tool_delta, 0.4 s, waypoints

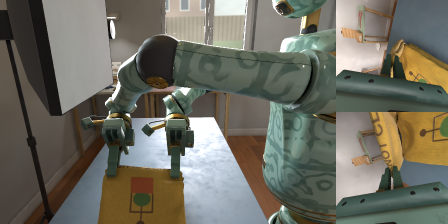R 10 289 436, -6 57 -82, 2 82 57, 8. L -138 286 443, 2 57 -82, 1 82 57, 8. Base. Camera 461, -1 30 95, 100 2 0

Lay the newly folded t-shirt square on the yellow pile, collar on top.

R500585480500500499499 L496583480499501500499 B500500500
